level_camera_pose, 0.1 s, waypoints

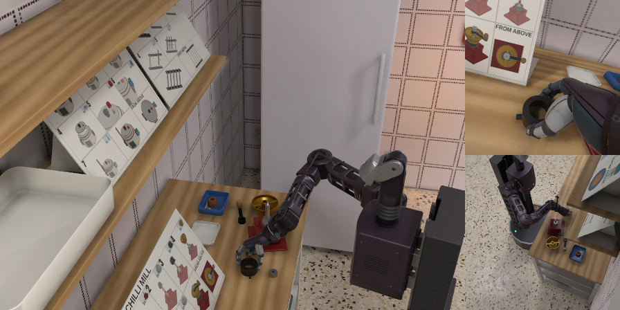R 24 1255 1308, -19 88 -43, -91 0 41, 52, tips 13 6 105, 20 71 105, 5 71 105, -8 33 53, -18 33 48. Base. Camera 1281, -1 53 85, 100 3 0
R506814577481588457409500541052t500500500i500500500m500500500r500500500l500500500 B500500500

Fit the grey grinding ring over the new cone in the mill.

R506812577481589457408500540037t500514499i499492500m500493499r500500498l501500499
